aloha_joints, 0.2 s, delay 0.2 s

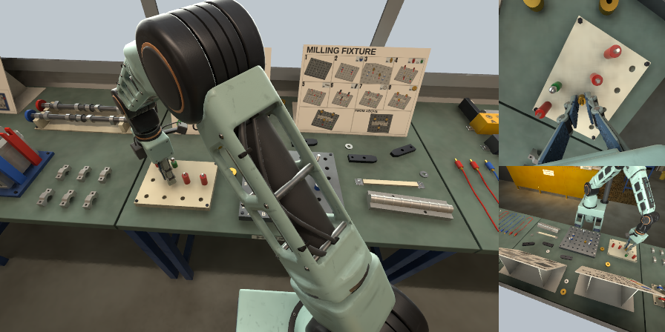R joints -47 42 -1 86 0 51 92, 415 413 43, 0 0 -100, -71 -70 0, 17. Torso joints 294. Base. Camera -4 140 625, 63 4 -77, 6 -100 0
[-0.828, 0.736, -0.010, 1.503, 0.007, 0.898, 1.612, 0.12, 0.294, 0.000, 0.000, 0.000]

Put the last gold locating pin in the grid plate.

[-0.827, 0.706, -0.011, 1.498, 0.008, 0.933, 1.610, 0.05, 0.294, 0.000, 0.000, 0.000]
